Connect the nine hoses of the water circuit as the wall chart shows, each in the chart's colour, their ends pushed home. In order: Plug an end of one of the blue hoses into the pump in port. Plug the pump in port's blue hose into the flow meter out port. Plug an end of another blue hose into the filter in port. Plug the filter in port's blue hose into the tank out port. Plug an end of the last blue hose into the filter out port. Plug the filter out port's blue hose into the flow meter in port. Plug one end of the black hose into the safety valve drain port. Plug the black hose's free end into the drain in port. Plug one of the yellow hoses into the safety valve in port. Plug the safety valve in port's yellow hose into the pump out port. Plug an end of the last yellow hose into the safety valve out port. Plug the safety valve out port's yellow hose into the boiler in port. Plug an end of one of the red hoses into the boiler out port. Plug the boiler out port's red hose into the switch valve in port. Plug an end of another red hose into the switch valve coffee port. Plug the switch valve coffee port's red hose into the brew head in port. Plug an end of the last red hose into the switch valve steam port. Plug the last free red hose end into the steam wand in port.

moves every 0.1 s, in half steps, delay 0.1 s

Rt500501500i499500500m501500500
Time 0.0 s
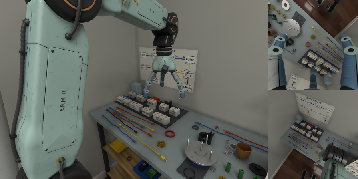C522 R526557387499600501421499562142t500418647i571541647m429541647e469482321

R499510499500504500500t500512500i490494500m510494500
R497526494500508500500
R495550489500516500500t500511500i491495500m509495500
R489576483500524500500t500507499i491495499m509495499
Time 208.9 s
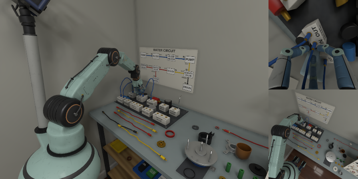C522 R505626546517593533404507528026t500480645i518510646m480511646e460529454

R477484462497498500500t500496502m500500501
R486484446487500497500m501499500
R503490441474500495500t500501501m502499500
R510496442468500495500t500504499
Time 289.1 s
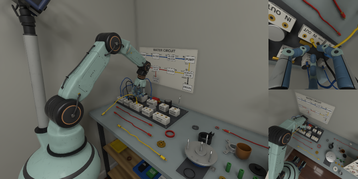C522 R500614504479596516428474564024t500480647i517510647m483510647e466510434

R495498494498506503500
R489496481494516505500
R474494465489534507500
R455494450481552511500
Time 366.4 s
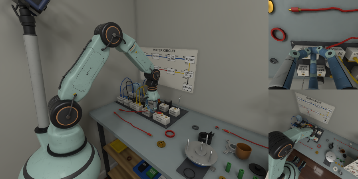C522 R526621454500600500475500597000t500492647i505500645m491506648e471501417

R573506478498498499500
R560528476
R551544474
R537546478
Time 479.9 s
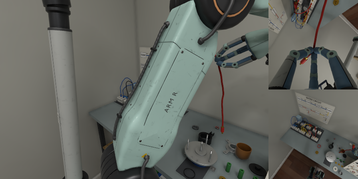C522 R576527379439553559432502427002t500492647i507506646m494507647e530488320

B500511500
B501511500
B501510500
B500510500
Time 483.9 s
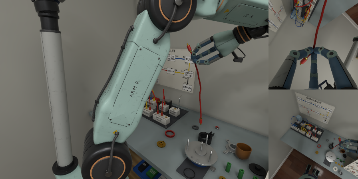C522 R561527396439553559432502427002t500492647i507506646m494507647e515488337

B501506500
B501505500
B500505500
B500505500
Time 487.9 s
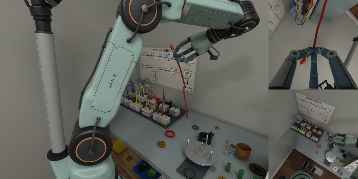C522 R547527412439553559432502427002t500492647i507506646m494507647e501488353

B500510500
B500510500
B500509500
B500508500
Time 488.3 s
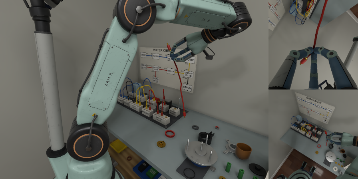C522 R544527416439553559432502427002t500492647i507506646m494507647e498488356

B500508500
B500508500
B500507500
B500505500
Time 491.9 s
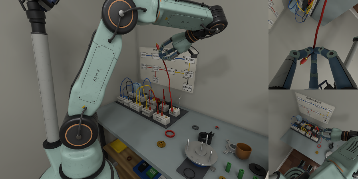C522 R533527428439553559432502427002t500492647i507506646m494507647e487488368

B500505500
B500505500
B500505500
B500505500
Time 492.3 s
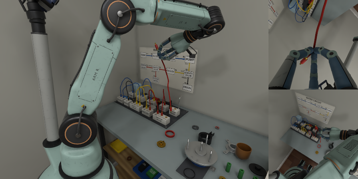C522 R532527429439553559432502427002t500492647i507506646m494507647e486488370

B500505500
B500504500
B500504500
B500504500
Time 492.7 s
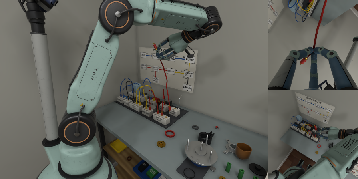C522 R531527431439553559432502427002t500492647i507506646m494507647e484488372

B500503500
B500503500
B500503500
B500503500
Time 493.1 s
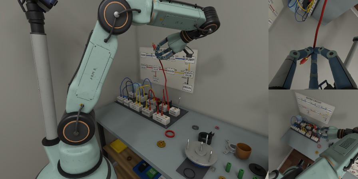C522 R530527432439553559432502427002t500492647i507506646m494507647e483488373

hold
B500502500
hold
B500501500
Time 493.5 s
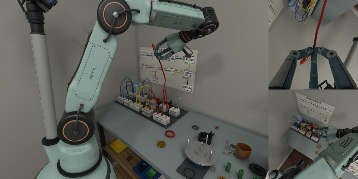C522 R529527433439553559432502427002t500492647i507506646m494507647e483488373

hold
hold
B500503500
B500509500
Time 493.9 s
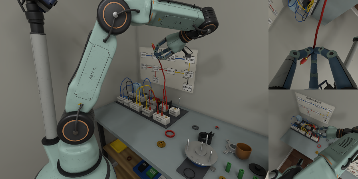C522 R529527433439553559432502427002t500492647i507506646m494507647e483488374

B500517500
B500522499
B500523499
B500519500
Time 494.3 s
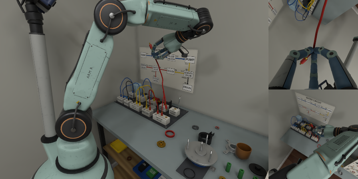C522 R525527437439553559432502427002t500492647i507506646m494507647e478488378

B500510500
hold
hold
hold
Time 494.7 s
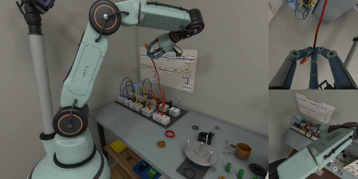C522 R521527442439553559431502427002t500492647i507506646m494507647e475488382

hold
hold
hold
hold
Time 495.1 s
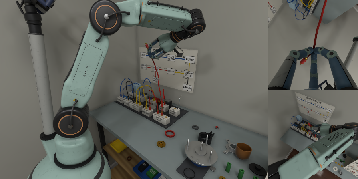C522 R521527441439553559431502427002t500492647i507506646m494507647e475488382

R500502500
R500516497
R500534490499500502500
R501562483
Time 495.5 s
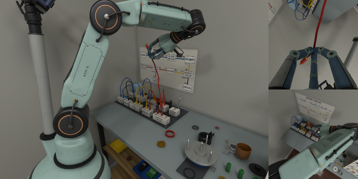C522 R521528441439553559431502427002t500492647i507506646m494507647e475488382

R500584480499498502500
R496594482499498502500
R492596487499498502500
R486592499
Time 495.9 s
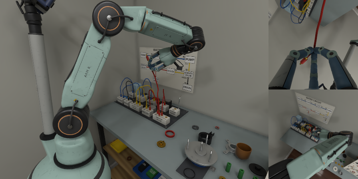C522 R521545437438552558432501427002t500492647i507506646m494507647e477489382

R479584511
R467576527495500496500
R454566541494500495500
R442556554493500492500
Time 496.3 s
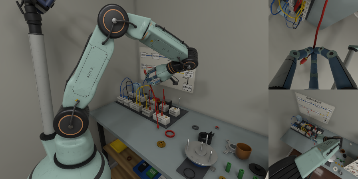C522 R516564440437553557432500426002t500492647i507505646m494507647e480491384

R433550562493500490500
R432552564490500487500
R434558560488502489500
R438566558487502488500
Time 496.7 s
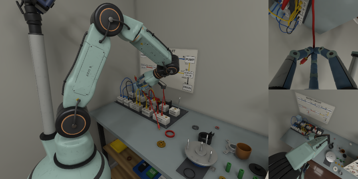C522 R503576452441560554432500426002t500492647i506505646m494507647e474489388

R440570555486500485500
R442574554488500483500
R447572550488500483500
R451574545485500484500
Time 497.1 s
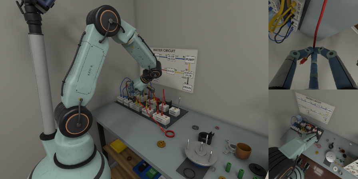C522 R489592465448571547432499426002t500492647i507505646m494507647e470489395

R454576541485500484500
R455578539485500484500
R458576536486500485500
R461572531489500484500
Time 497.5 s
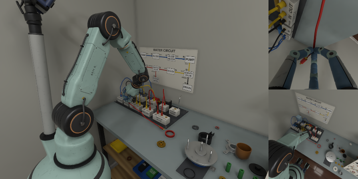C522 R479609474457582538432498426002t500492647i507505646m494507647e469493404

R467568527489500484500
R473558522491500488500
R480552517493500490500
R485548514493500492500
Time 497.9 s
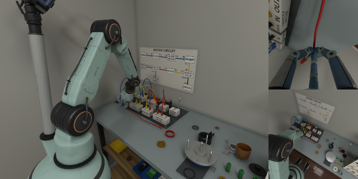C522 R472624480465589531433499426002t500492647i507505646m494507647e469498414

R485548514493500492500
R486546512494500491500
R486542512496500492500
R490532507496500495500
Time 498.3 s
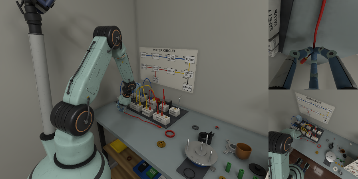C522 R468635483471592526433500426002t500492647i507505646m494507647e468504422

R492520504
R498508503
hold
R500500500
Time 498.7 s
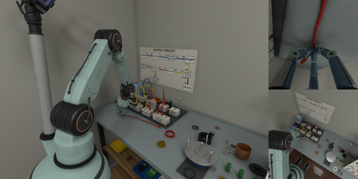C522 R467640484473593524433500426002t500492647i506505646m494507647e468507426

hold
hold
R500502500498500499500t500521487i478486482m521485482
R500498500t500509493i490493491m509491491
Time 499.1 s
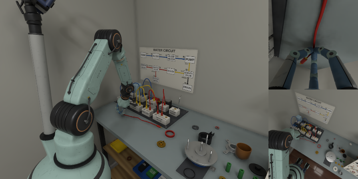C522 R467640484473593524433500426002t500492647i506505646m494507647e468507426

R505478494t500494498i505502499m495500498
R512454487t500489499i511505500m489503500
R518434483t500489500i512506502m487504502
R519428482
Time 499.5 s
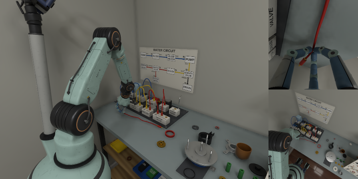C522 R468635482474593524433500426008t500487646i509506645m491507645e467503422

R513452490t500497500i503502501m496502501
R505484496m500501500
Rt500501500m501500500
hold
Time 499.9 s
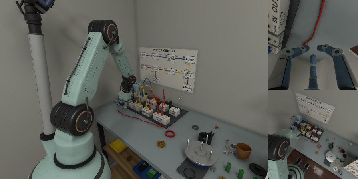C522 R471625480474593524433500426025t500479646i518510647m482510647e465498415

hold
hold
hold
R502498497504490495500
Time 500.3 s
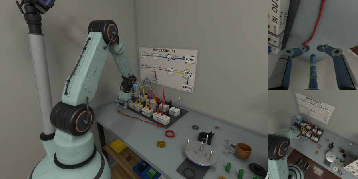C522 R471625480473593524433500426024t500480646i517510647m483510647e465498415

R507498490506476492500
R515496481510458487500
R521494476513442482500
R525492471513432480500
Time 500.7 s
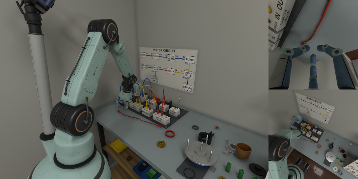C522 R473625478475594523447507416024t500480646i517510647m483510647e466497414

R526494469513426480500
R526494469513424480500
R526494469513424480500
R526492469513426480500
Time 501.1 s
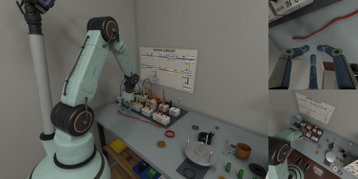C522 R478623471477595520500521402024t500480646i517510647m483510647e466495410

R524492468512424481500
R526494469512424481500
R527494471511426483500i499499500m501499500
R528496473509424482500t500505498i493496497m507496497
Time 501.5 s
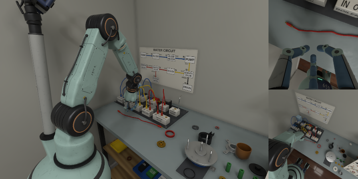C522 R484622464481596518555526420024t500480646i517510647m483510647e467493407

R530500477508424483500t500501500i499499500m501499500
R533504483508424483500t500507497i492495496m508495496
R537506488506422485500t500498501i502501501m498501501
R539506492506424485500t500499501
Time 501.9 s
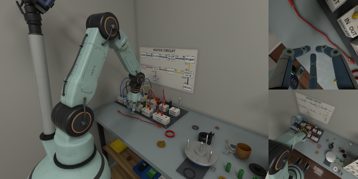C522 R491621459484598515592520465017t500483646i514508645m486508645e468493405

R539508492505424486500
R539508492505422486500
R537508491505422486500
R537508491502422487500
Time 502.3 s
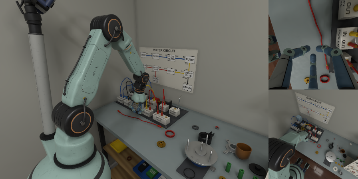C522 R499623457487599511597510522020t500482646i515509646m485509646e471495406

R539506492502422487500
R537508491503424490500
R538508489501422488500
R540508490500422490500
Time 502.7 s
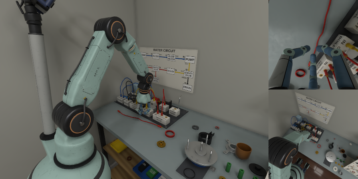C522 R507625455491599507569501572020t500482647i515509646m485509646e474497407

R539508492500420490500
R537508491499422492500
R537506491499422492500
R536508492496424492500
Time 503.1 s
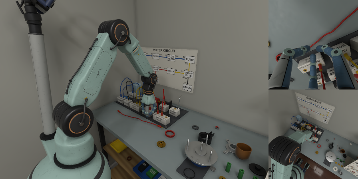C522 R516626453495600503517498599020t500482647i515509646m485509646e478499408

R533508493496430492500
R526504495498448496500
R516502495498466496500
R507502498498484499500
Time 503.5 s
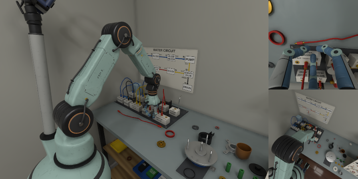C522 R523628451499600500467500594020t500482647i515509646m485509646e481501409

R503502500500494500500
R500500500
hold
hold
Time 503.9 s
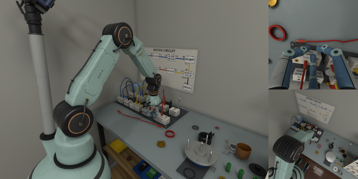C522 R524628451500600500460500592020t500482647i515509646m485509646e481502409

hold
R492514504500498500500
R482528507500496500500
R476540512500494500500
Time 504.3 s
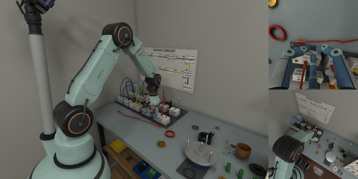C522 R523629451500600500459500591020t500482647i515509646m485509646e481502409

R474546511501492498500
R482546507
R493540502500498500500
R499530502
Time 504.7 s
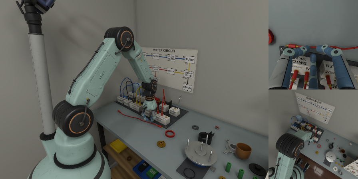C522 R519638453500600500455500589020t500482647i515509646m485509646e482506414

R500520500
R500510500m498501501
hold
Rm497501501
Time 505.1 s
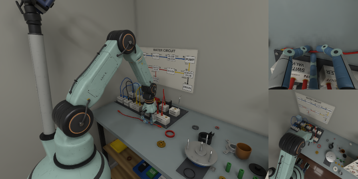C522 R518643453501600500455500589019t500482647i515509646m486508646e484509416

Rm496501501
Rt500505500i497498500m502498501
R503502502m503498500
Rt500505500i496498500
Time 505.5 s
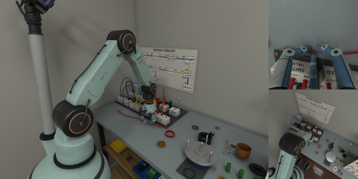C522 R518643453501600500455500589018t500483647i515509646m486508646e484508416

Rt500505500i496498500m505497500
Rt500505500i496498500
Rt500505500i496498500m504497500
Rt500506499i496498500m505496499
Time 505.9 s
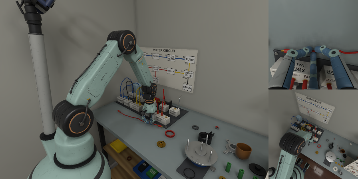C522 R518643453500600500455500589008t500488647i511506646m490506647e484509416

Rt500506499i496497500m506496499
Rt500507499i495497500
Ri494497499m503498498
Rt500504499i494497499
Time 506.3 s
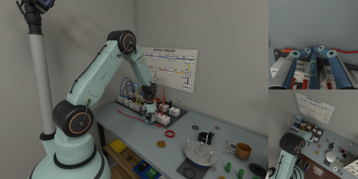C522 R519643453500600500455500589003t500492648i508504647m491506649e484509416

Rt500502499i493496499
Rt500504498i496498498m505496497
R500502500t500512494i487492491m515491492
Rt500519488i478487482m524486483
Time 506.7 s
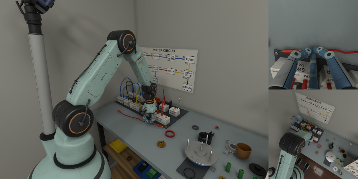C522 R518643453500600500455500589000t500493648i505503649m491505648e484509416

Rt500524484i472484476m529483477
R500498500
R500482500
R500462500t500522485
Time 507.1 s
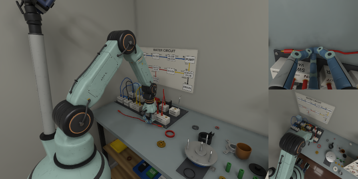C522 R518643453500600500455500589000t500495647i505504648m492505648e484509416

R500446500
R500438500
R500446500
R500462500
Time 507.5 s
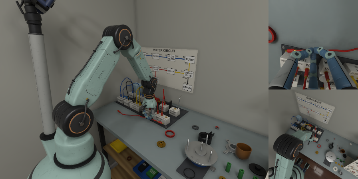C522 R518632453500600500455500589000t500496647i505504648m493505648e480503412

R500480500
hold
hold
hold
